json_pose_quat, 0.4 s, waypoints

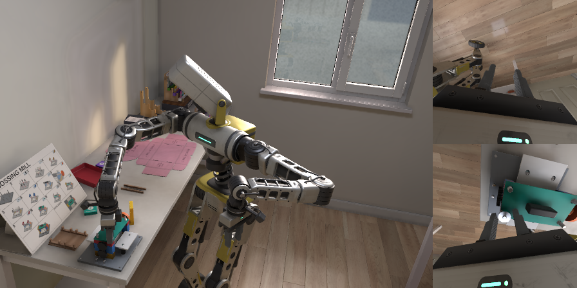R 553 -35 112, 0 -1 -100, -58 -81 0, 33. L 330 370 229, 0 -2 -100, 100 0 0, 40. Base. Camera 1121 989 1072, -66 -61 -44, -70 72 6
{"right": {"position": [0.553, -0.035, 0.112], "rotation": [0.003, 0.952, -0.307, 0.003], "gripper": 0.033}, "left": {"position": [0.330, 0.370, 0.229], "rotation": [0.005, 0.706, 0.708, -0.006], "gripper": 0.040}, "base": [0.000, 0.000, 0.000]}

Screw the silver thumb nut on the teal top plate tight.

{"right": {"rotation": [0.003, 0.993, 0.118, 0.001]}, "left": {"position": [0.331, 0.370, 0.229]}}
